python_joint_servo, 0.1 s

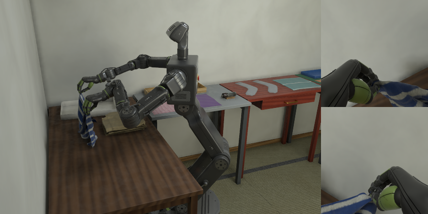R joints 85 26 -94 82 19 -27 73, 682 2 270, 52 30 -80, 69 40 60, 0, tips 15 48 120, 22 54 125, 4 54 125, -12 50 122, -28 51 110. L joints 57 47 -59 121 7 -105 80, 532 278 250, 37 25 -90, -74 -50 -45, 0, tips 17 -47 121, 22 -58 126, 4 -52 124, -13 -50 122, -28 -52 109. Torso joints 446. Base. Camera -127 1755 899, 15 -92 -37, -99 -16 -1
right.servo_j([1.492, 0.457, -1.643, 1.426, 0.331, -0.471, 1.276])
right.gripper.move(0.000)
right.move_thumb(0.015, 0.048, 0.120)
right.move_index(0.022, 0.054, 0.125)
right.move_middle(0.004, 0.054, 0.125)
right.move_ring(-0.012, 0.050, 0.122)
right.move_little(-0.028, 0.051, 0.110)
left.servo_j([0.991, 0.822, -1.033, 2.116, 0.124, -1.840, 1.404])
left.gripper.move(0.000)
left.move_thumb(0.017, -0.047, 0.121)
left.move_index(0.022, -0.058, 0.126)
left.move_middle(0.004, -0.052, 0.124)
left.move_ring(-0.013, -0.050, 0.122)
left.move_little(-0.028, -0.052, 0.109)
torso.move(0.446)
base.move(0.000, 0.000, 0.000)

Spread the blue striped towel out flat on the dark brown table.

right.servo_j([1.531, 0.458, -1.650, 1.455, 0.359, -0.499, 1.277])
right.move_thumb(0.018, 0.066, 0.111)
right.move_index(0.020, 0.041, 0.119)
right.move_middle(0.005, 0.048, 0.121)
right.move_ring(-0.012, 0.051, 0.122)
left.servo_j([0.989, 0.922, -0.987, 2.192, 0.166, -1.813, 1.379])
left.move_thumb(0.018, -0.065, 0.112)
left.move_index(0.020, -0.040, 0.118)
left.move_middle(0.004, -0.048, 0.122)
torso.move(0.447)
